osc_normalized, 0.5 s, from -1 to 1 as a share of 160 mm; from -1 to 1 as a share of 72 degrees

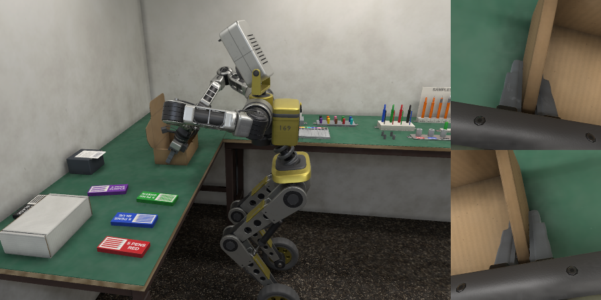R 459 -170 791, 53 0 -85, 0 -100 0, 9. L 458 55 785, 51 1 -86, 2 -100 0, 9. Base. Camera -62 1448 1432, 16 -91 -38, -99 -17 -3

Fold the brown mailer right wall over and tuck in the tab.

[0.002, 0.001, -0.059, 0.002, -0.002, 0.000, 0.84, 0.000, 0.000, 0.000, 0.000, 0.000, 0.000, 1.00, 0.000, 0.000, 0.000]
